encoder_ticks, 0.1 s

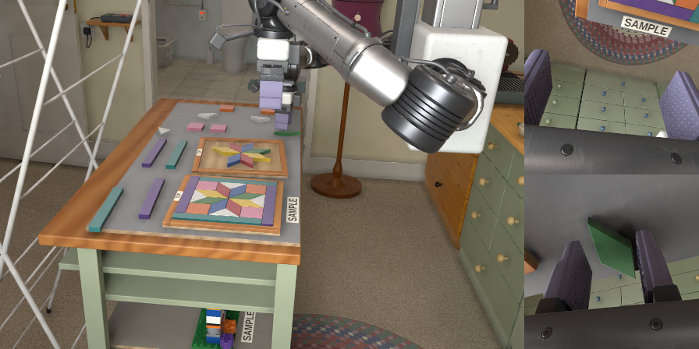R joints 71 55 -78 134 80 -95 90, 369 -211 906, 0 0 -100, -22 -98 0, 41. L joints 114 68 -85 111 109 -112 47, 419 368 1156, 0 0 -100, 0 -100 0, 94. Torso joints 269. Base. Camera 431 1311 1419, 0 -91 -41, -100 -2 5
2856,2669,1164,3575,2954,965,3077,41,3347,2817,1078,3310,3292,779,2588,94,269,0,0,2048

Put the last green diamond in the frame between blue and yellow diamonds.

2848,2669,1159,3573,2942,970,3075,41,3347,2817,1078,3310,3292,778,2588,94,269,0,0,2048
